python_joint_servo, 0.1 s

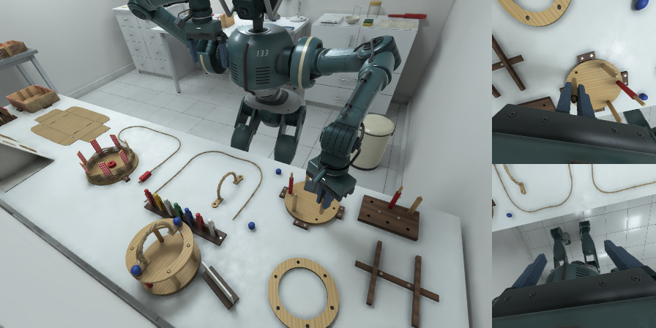R joints 140 28 -90 107 -41 98 -97, 281 -66 1105, 0 0 -100, 0 -100 0, 110. L joints -55 132 37 71 121 -76 -22, 531 426 881, 0 0 -100, -51 -86 0, 12. Torso joints 264. Base. Camera 955 458 1407, -61 -38 -69, -47 88 -7
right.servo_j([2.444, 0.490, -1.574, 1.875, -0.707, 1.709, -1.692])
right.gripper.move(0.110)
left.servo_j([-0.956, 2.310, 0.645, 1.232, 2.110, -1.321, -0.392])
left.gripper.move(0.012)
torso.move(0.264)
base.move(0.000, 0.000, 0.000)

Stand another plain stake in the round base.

right.servo_j([2.444, 0.491, -1.574, 1.875, -0.707, 1.709, -1.692])
left.servo_j([-0.974, 2.323, 0.650, 1.240, 2.113, -1.299, -0.375])
left.gripper.move(0.000)
